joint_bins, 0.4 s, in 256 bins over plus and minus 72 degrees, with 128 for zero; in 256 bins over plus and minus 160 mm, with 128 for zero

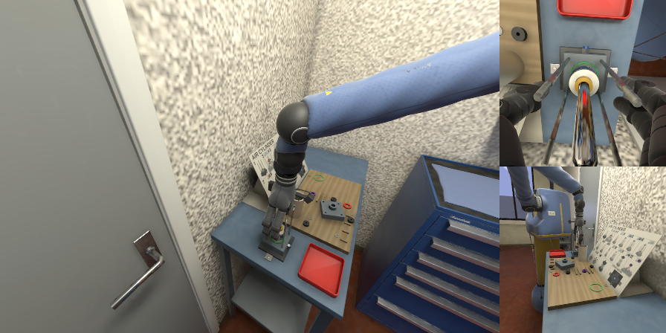R joints 119 21 -111 127 -66 15 36, 560 -4 124, 1 0 -100, -93 36 -1, 90, tips 0 -57 177, 15 55 178, -15 55 178. Torso joints 633. Base. Camera 143 14 619, 81 17 -56, 20 -98 0

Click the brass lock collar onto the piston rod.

139 112 123 138 114 100 149 151 128 128 128 128 128 128 128 128 128 128 128 128 128
